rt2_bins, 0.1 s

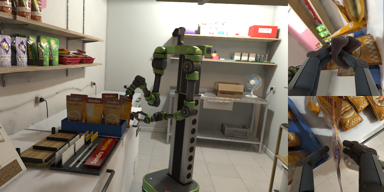R 473 -169 1072, 15 -40 -91, -94 -35 0, 34, tips 0 -26 145, 12 25 146, -12 25 146. L 342 -182 941, 80 -51 32, 52 30 -80, 0, tips 0 11 145, 12 -7 147, -12 -5 147. Base. Camera 1457 1576 1477, -55 -82 -17, -83 55 6

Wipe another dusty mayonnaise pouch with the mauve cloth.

0 128 128 128 128 128 128 201 128 129 128 128 127 128 128 127 128 128 128 128 128 128 128 255 128 128 128 128 128 128 128 128 128 128 128 128
